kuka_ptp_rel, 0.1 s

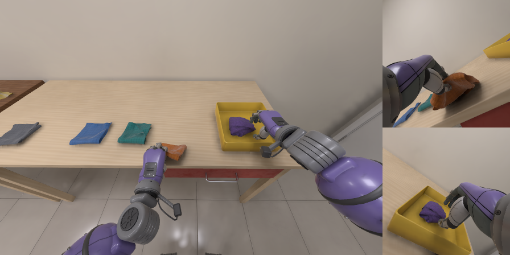R joints 29 55 -15 136 10 -62 51, 496 -241 929, 45 1 -90, 90 1 45, 44, tips 15 17 124, 21 76 125, 4 76 125, -12 77 122. L joints 13 31 -42 135 -59 -56 69, 416 101 876, 71 0 -70, -70 0 -71, 3, tips 15 -38 124, 21 -55 126, 4 -56 125, -13 -50 122. Torso joints 413. Base. Head 0 48. Camera 172 0 1292, 67 0 -74, 0 -100 0

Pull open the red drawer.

R: GRIP(43.6)
L: PTP_REL {A1 3.13, A2 -0.94, A3 0.72, A4 1.90, A5 7.40, A6 -4.67, A7 -5.48}
L: GRIP(0.8)
